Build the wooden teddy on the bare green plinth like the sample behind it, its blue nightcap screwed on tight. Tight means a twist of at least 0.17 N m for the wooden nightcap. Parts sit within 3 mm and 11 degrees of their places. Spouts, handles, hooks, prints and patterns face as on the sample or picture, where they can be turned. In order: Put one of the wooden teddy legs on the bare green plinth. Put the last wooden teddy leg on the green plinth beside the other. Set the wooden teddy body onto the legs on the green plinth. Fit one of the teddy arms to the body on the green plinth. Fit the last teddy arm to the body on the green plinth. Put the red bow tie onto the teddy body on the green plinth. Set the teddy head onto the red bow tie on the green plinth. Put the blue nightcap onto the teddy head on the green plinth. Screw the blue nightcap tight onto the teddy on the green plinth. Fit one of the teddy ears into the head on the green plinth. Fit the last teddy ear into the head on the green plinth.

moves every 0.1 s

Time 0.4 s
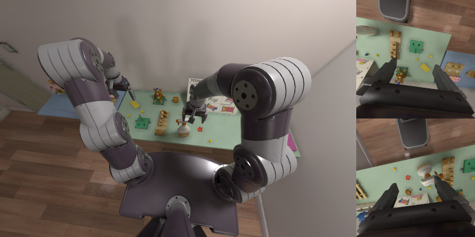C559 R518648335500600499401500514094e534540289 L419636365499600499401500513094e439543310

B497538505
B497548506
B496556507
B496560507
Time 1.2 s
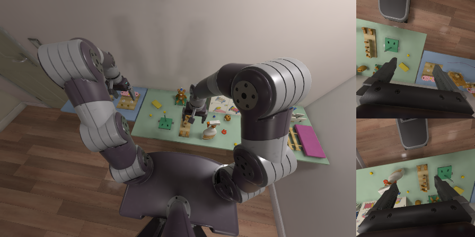C559 R519648335501600499401501514094e539540289 L421637365500600499401501513094e444543309

R503500499 B497542505
B498531504
B499519502
hold
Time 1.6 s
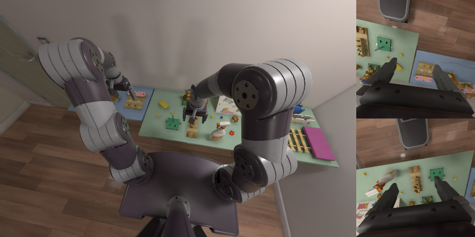C559 R520648335501600499401501514094e538540289 L422637365500600499401501513094e443543309

hold
hold
hold
hold
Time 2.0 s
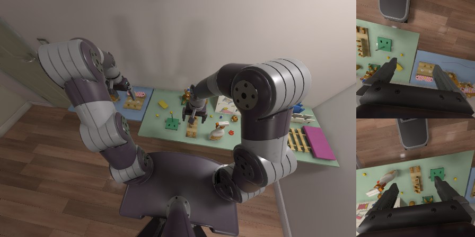C559 R518648335500600499401500514094e535540290 L420637365500600499401500513094e440543309

hold
hold
hold
hold
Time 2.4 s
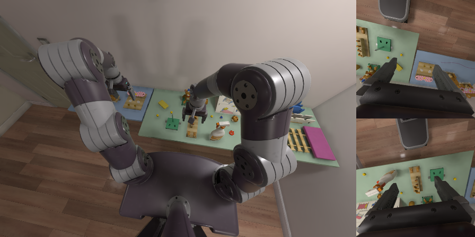C559 R518648335500600499401500514094e536540290 L420637365500600499401500513094e441543309

R501506500500500500460
R500514501500500500460
R500526503501500500460
R501537505501500501481
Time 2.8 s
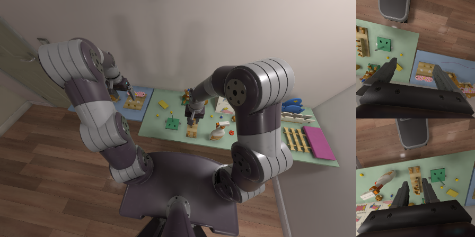C559 R518656336500600500401500514035e534543294 L420637365500600499401500513094e441543310

R502545506
R502549506
R501550506501501500500
R501550506
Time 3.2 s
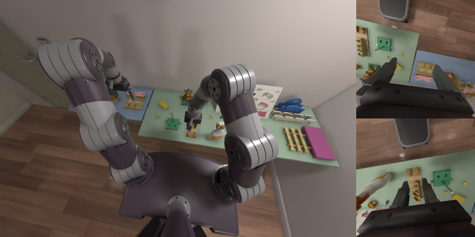C559 R518677339500600499401500515035e529555307 L420637365500600499401500513094e440543309

R501550506
R501550506
R501551506
R501550507
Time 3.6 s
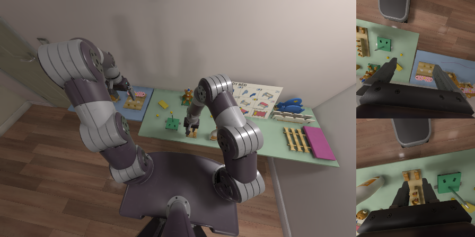C559 R519698342500600499401500515035e526572319 L420637365500600499401500513094e441543309

R502547506
R501542506
R501531504501501500500
R501520502
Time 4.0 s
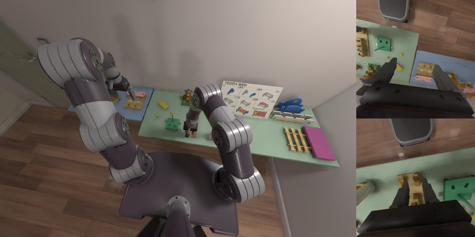C559 R519714344500600500401500516035e524588326 L420637365500600499401500513094e441543309

R501511501
R500506500
hold
R501500499
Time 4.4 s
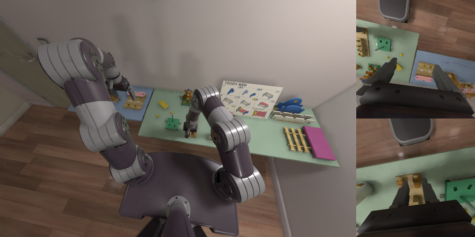C559 R519716344500600500401500516035e524591327 L420637365500600499401500513094e441543309

hold
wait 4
R501499498
hold
hold
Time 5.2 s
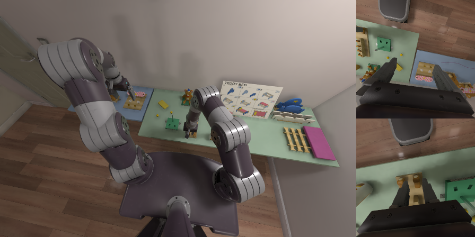C559 R519716344500600500401500516035e524591327 L420637365500600499401500513094e441543309

hold
R500504499
R500509499
R499515499
R499518500
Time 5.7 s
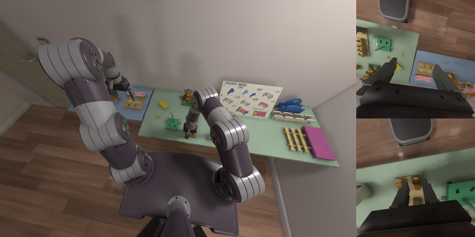C559 R519720344500600500401500516035e524595327 L420637365500600499401500513094e441543309

R500514500
R501508499
R501504499
hold
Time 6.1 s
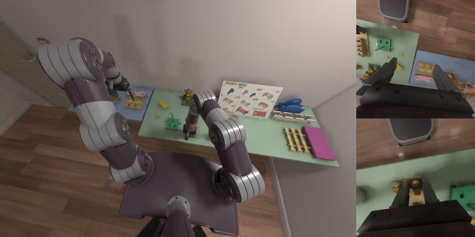C559 R519725344500600500401500516035e523599328 L420637365500600499401500513094e441543309

hold
R500499499500500500465
hold
R501499499
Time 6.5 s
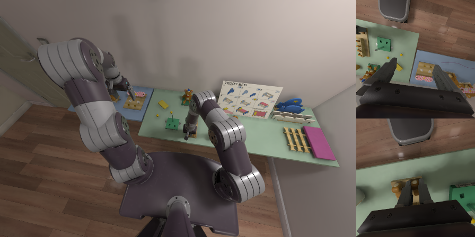C559 R518725344500600500401500516019e523599328 L420637365500600499401500513094e441543309

hold
R501498499
R501495499
R500492499
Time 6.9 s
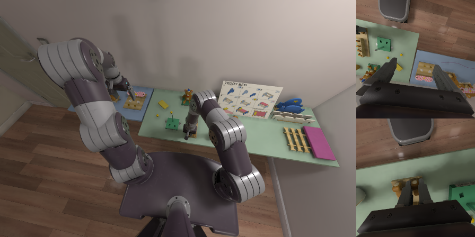C559 R519724344500600500401500516019e523599328 L420637365500600499401500513094e441543309

R495486501500501501500
R488482505500503501500
R476481510500505500500
R466483514500508500500
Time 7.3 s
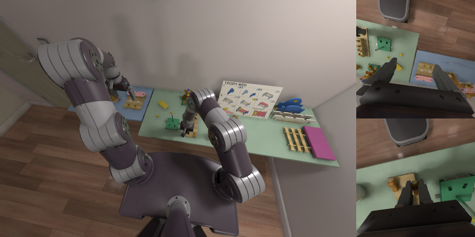C559 R511717348500600500402500521019e520594327 L420637365500600499401500513094e440543309

R459486517500509500500
R456491519500510501500
R455498520500510501500
R456504519501510501500
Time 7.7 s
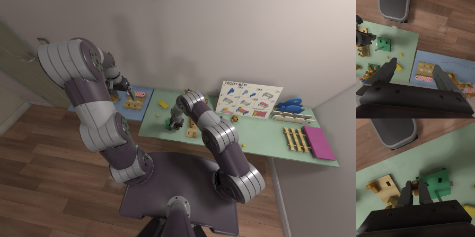C559 R493715356500600499406501535019e511596324 L420637365500600499401500513094e441543309

R458509518501509501500
R462510516501508501500
R471508512500506501500
R482505508501504501500
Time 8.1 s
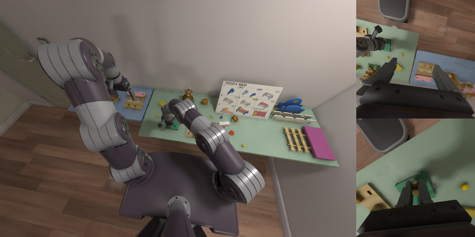C559 R479718362500600500411501545019e505608323 L421637365500600499401500513094e441543309

R492503503501502501500
hold
hold
hold
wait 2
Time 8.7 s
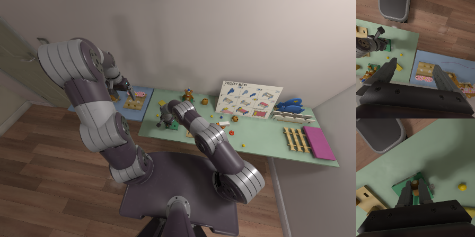C559 R478719363500600500411500546019e504611323 L420637365500600499401500513094e441543309

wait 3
R501499500500501500500
R501500501499501500500
R500501501
R501502500
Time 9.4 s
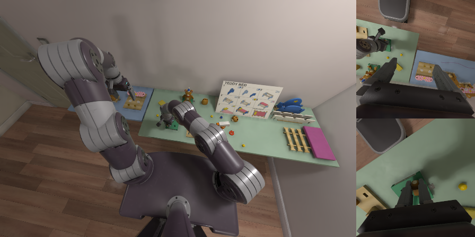C559 R477720363500600499412500547019e504612323 L420637365500600499401500513094e441543309

R501501499500501500500
R501501499
R500502499500500500500
R501504499
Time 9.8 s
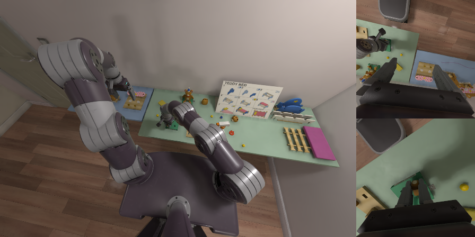C559 R477721363500600499412501547019e504613323 L420637365500600499401500513094e441543309

R501504499
R501502499
hold
hold
R501500499
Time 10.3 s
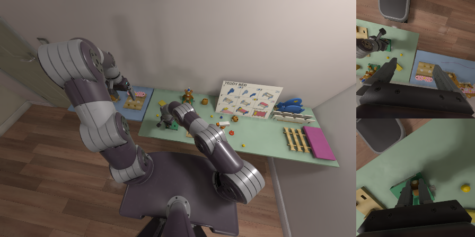C559 R478722363500600499412500547019e504615323 L420637365500600499401500513094e441543309

R501502499
R501503499
R500503500
R500502500
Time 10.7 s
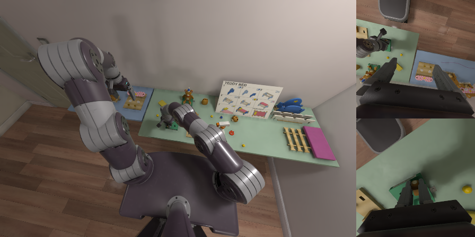C559 R478724363500600499412501547019e504616323 L420637365500600499401500513094e441543309

R501502500
hold
R501502500500500500516
hold
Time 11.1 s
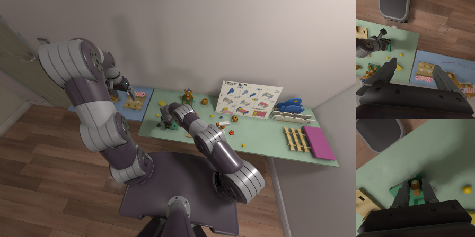C559 R478724364500600499412501547035e504617323 L420637365500600499401500513094e441543310

hold
hold
R501497497
R500493497
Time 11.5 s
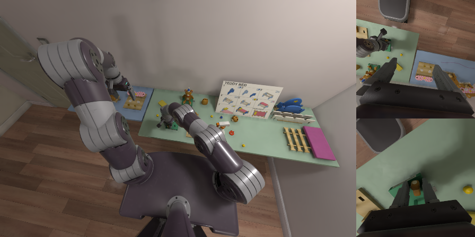C559 R478724363500600499412501547035e504617323 L420637365500600499401500513094e441543309

R501487497
R505480495500499500500
R513476492500498500500
R525477488501496500500
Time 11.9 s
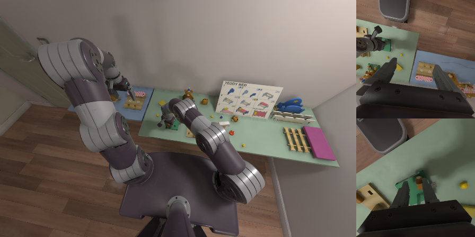C559 R481716361500600500411500546035e505607323 L421637365500600499401500513094e441543309

R536480484501494500500
R544483482500492500500
R547487482500492500500
R549493482500492499500
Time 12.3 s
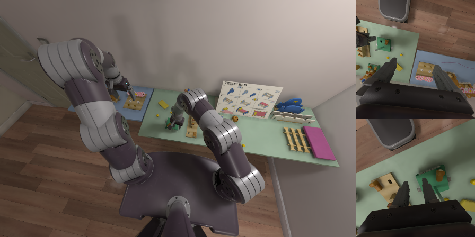C559 R498710355499600501407499536035e512592324 L420637365500600499401500513094e441543309

R549498481499492499500
R549503481499492499500
R549507481499492499500
R547509482500492499500
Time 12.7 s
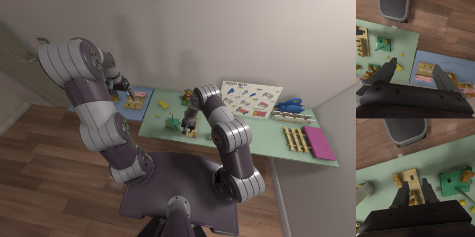C559 R518712347500600500403500524035e523588325 L420637365500600499401500513094e441543309

R542509484500493499500
R532507488500494500500
R521505493
R511504496
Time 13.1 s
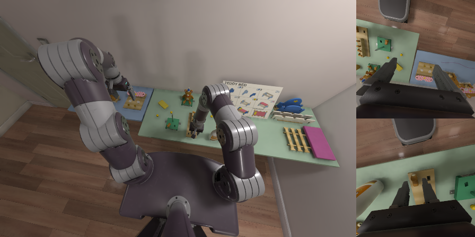C559 R529715343499600500402499518035e532589327 L420637365500600499401500513094e440543309

R504504498500499499500
hold
R500500499
hold
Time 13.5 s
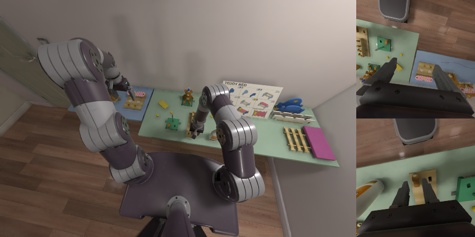C559 R530716343500600500401500517035e533590328 L420637365500600499401500513094e440543309

hold
R501504499
R501510499
R501517498
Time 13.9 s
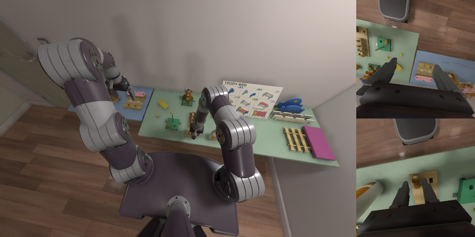C559 R530718343500600500401500517035e532592328 L420637365500600499401500513094e440543309

R501519499
R501516498
R500510499
R500504499
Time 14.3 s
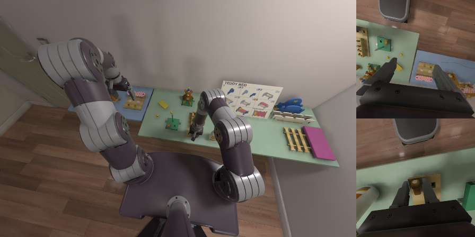C559 R530725342500600500401500517035e532598329 L420637365500600499401500513094e440543309

hold
hold
R501499499500501500465
hold
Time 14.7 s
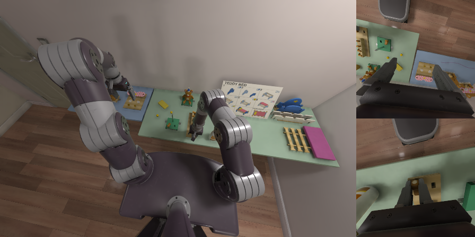C559 R530725342500600500402500518019e532599330 L420637365500600499401500513094e440543309

hold
hold
R501497499
R501494499
R498489500500499500500
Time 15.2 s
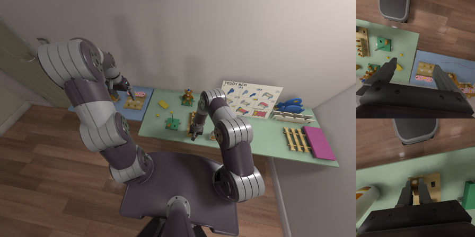C559 R530723342500600500402500518019e532598329 L420637365500600499401500513094e440543309

R493485503500498500500
R484481508501496500500
R473482511500494500500
R465485515500492500500
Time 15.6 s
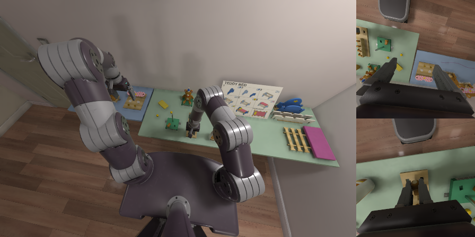C559 R521716347501600500401501511019e528592328 L420637365500600499401500513094e440543309

R459488518500490501500
R457494519500490501500
R457501520500490501500
R459507519500490501500
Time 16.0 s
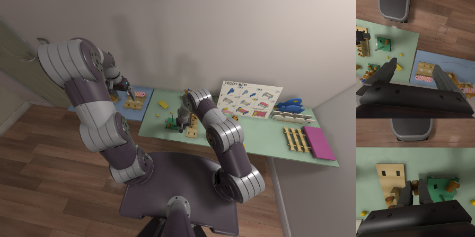C559 R504715355500600500400500496019e518594326 L420637365500600499401500513094e441543309

R461510518500491501500
R469509514501493501500
R479506509501495501500
R488503505501497501500
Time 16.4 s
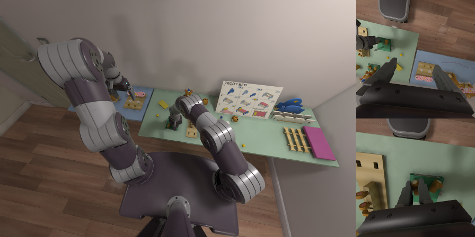C559 R492719360500600500401500487019e511603325 L420637365500600499401500513094e441543309

hold
R500500500
R501500499500500500500
hold
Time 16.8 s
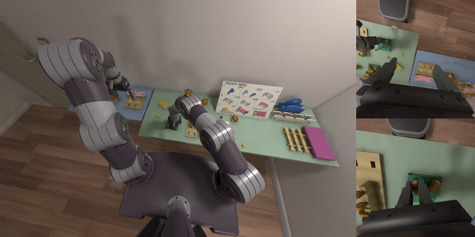C559 R491719361500600500401500486019e510604325 L420637365500600499401500513094e441543309

hold
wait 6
R501500499
R502501499
R502501499499500499500
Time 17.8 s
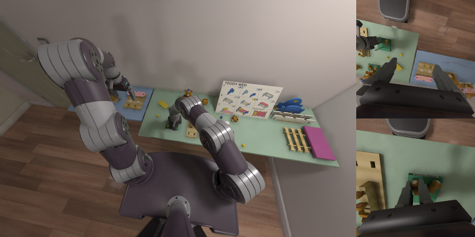C559 R492720361500600500401500486019e510605325 L420637365500600499401500513094e441543309

R501501499
R500501499500500500500
R500503499
R501504498
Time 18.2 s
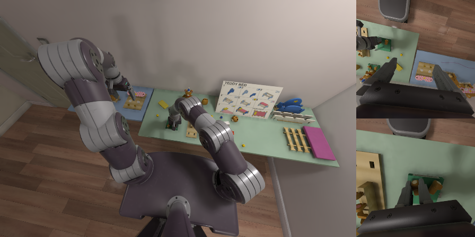C559 R491721361500600499401500486019e510606325 L420637365500600499401500513094e441543309

R501503499
R501502499
hold
R501500499
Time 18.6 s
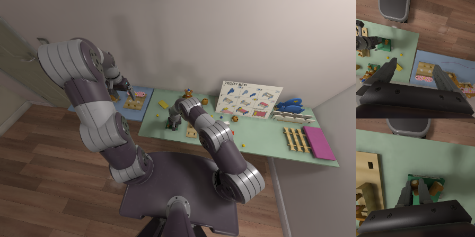C559 R492722361500600499401500486019e510607325 L420637365500600499401500513094e441543309

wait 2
R501500499
R501501499
R501502499
R501503499
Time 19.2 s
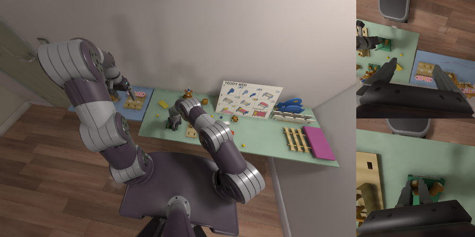C559 R492723361500600499401500486019e510608326 L420637365500600499401500513094e441543309

R501503499
R501502499
hold
R501501499500500500516
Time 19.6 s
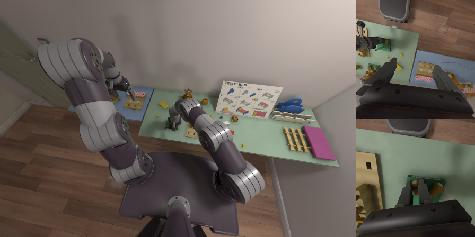C559 R491724361500600500401500486019e510609326 L420637365500600499401500513094e441543309

hold
R501501499
hold
R501498498
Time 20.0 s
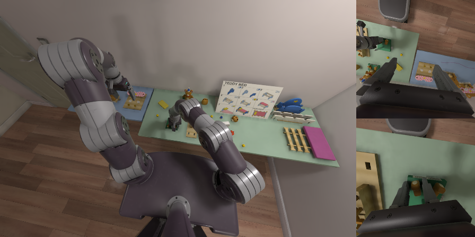C559 R492724361500600500401500486035e510610325 L420637365500600499401500513094e441543309

R501493498
R502487497
R506478499500496500500
R511470502500490500500
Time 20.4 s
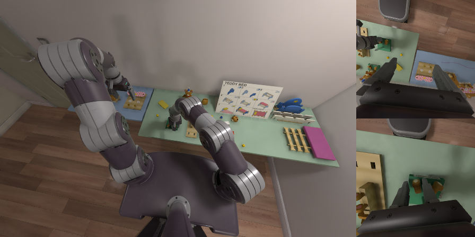C559 R493719360500600500401500484035e511604325 L420637365500600499401500513094e441543309

R520466507500482500500
R528466512500475500535
R534466516500469500500
R536467517500467500500
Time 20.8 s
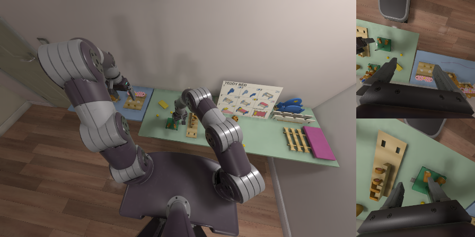C559 R503706365500600500412500453070e519592327 L420637365500600499401500513094e441543309

R534469517500468500500
R532472516500470499500
R524479512500478499500
R517486507500486499500
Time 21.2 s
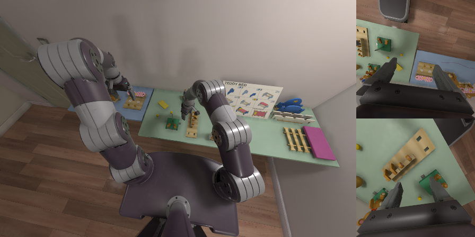C559 R515695372499600500438500422070e527584328 L420637365500600499401500513094e440543309

R508494503500493499500
R503500501
R501502499
hold
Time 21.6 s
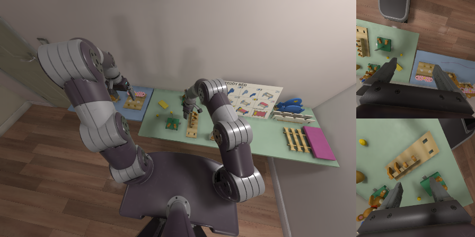C559 R517694373500600500443500418070e528584328 L420637365500600499401500513094e441543309

hold
hold
B502502500
B509508500
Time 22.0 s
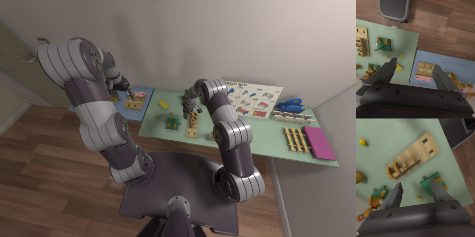C559 R517694373500600500443500418070e528584328 L420637365500600499401500513094e440543309

B520517500
B530525500
B538533500
B544538500
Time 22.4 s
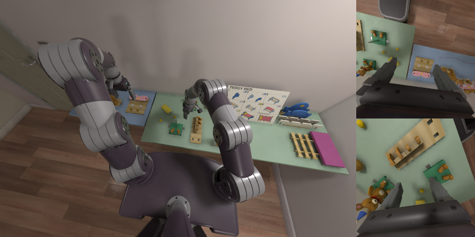C559 R517694373500600500443500418070e529584326 L420637365500600499401500513094e442543307

B548542500
B549542500
B548541500
B545538500
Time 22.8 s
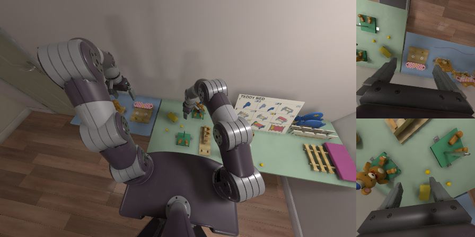C559 R517694373500600500443500418070e531584325 L420637365500600499401500513094e443543306

B539534500
B531527500
B522519500
B512510500
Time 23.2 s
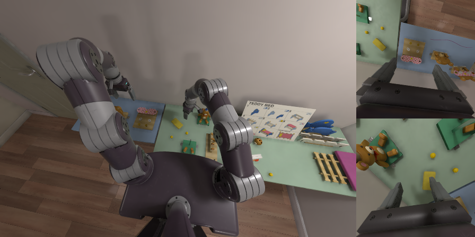C560 R518694371501600500443500418070e530584325 L421637364500600499401501513094e442543306

hold
hold
hold
hold
